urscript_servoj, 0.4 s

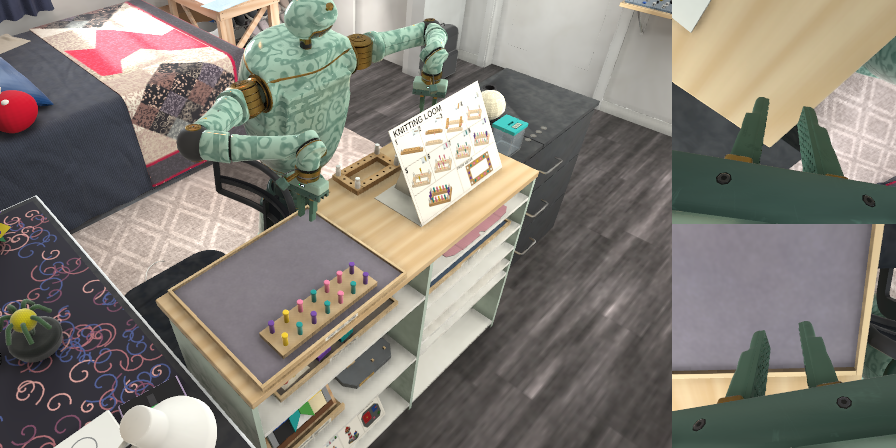R joints 120 62 -106 115 127 -110 -14, 470 -323 91, 3 -12 -99, -98 -20 0, 28. L joints 100 82 -78 136 138 -120 -145, 358 331 102, -1 0 -100, -86 -50 1, 28. Torso joints 236. Base. Camera 1347 -1003 1050, -55 50 -67, 68 73 -2
servoj([2.0955, 1.0884, -1.8488, 2.0092, 2.2239, -1.9248, -0.2485]) # right
rq_move(191) # right
servoj([1.7406, 1.4326, -1.3548, 2.3753, 2.4059, -2.0917, -2.5222]) # left
rq_move(191) # left
set_torso([0.236])
set_base([0.000, 0.000, 0.0000])

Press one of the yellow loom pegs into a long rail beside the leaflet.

servoj([2.0797, 1.1332, -1.8316, 1.9716, 2.2065, -1.9524, -0.3814]) # right
servoj([1.7407, 1.4303, -1.3563, 2.3753, 2.4046, -2.0959, -2.5176]) # left
set_base([0.000, 0.000, -0.0004])
